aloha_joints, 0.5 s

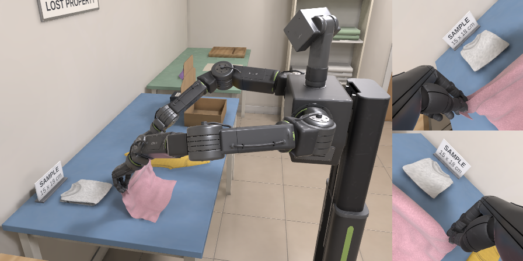R joints 96 17 -122 70 68 -44 73, 671 -85 134, 0 0 -100, 100 -1 0, 0, tips 12 36 104, 18 40 105, 3 40 106, -11 38 102, -24 40 92. L joints 95 27 -119 73 66 -42 64, 675 153 135, 1 0 -100, -100 2 -1, 0, tips 14 -37 105, 19 -46 107, 3 -37 105, -10 -38 102, -23 -40 92. Torso joints 754. Base. Camera 247 1091 821, 16 -89 -42, -98 -17 -1
[1.662, 0.470, -2.081, 1.279, 1.153, -0.738, 1.119, 0.00, 0.014, -0.037, 0.105, 0.019, -0.046, 0.107, 0.003, -0.037, 0.105, -0.010, -0.038, 0.102, -0.023, -0.040, 0.092, 1.684, 0.293, -2.136, 1.229, 1.180, -0.775, 1.268, 0.00, 0.012, 0.036, 0.104, 0.018, 0.040, 0.105, 0.003, 0.040, 0.106, -0.011, 0.038, 0.102, -0.024, 0.040, 0.092, 0.754, 0.000, 0.000, 0.000]

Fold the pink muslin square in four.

[1.517, 0.325, -2.037, 0.941, 1.275, -0.652, 0.919, 0.00, 0.018, -0.076, 0.082, 0.015, -0.021, 0.094, 0.005, -0.028, 0.099, -0.010, -0.038, 0.102, -0.023, -0.040, 0.092, 1.516, 0.195, -2.058, 0.890, 1.254, -0.710, 1.041, 0.00, 0.018, 0.069, 0.083, 0.014, 0.019, 0.093, 0.005, 0.028, 0.099, -0.011, 0.038, 0.102, -0.023, 0.040, 0.092, 0.754, 0.000, 0.000, 0.000]
